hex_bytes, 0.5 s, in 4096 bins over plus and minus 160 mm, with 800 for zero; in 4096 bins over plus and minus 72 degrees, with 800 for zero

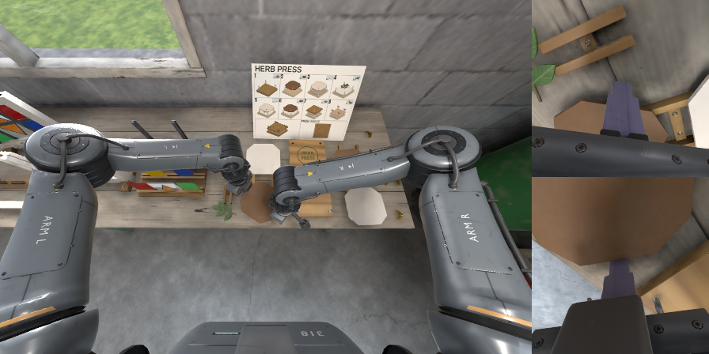R 58 703 125, 0 100 0, 54 0 84, 0. L -96 702 223, 0 100 0, 54 0 84, 0. Base. Head 0 69. Camera 729, 0 93 37, 100 0 0

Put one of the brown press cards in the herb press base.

8487FB80A808802802FFF7BB7FA80C800800800FFF800800800800800
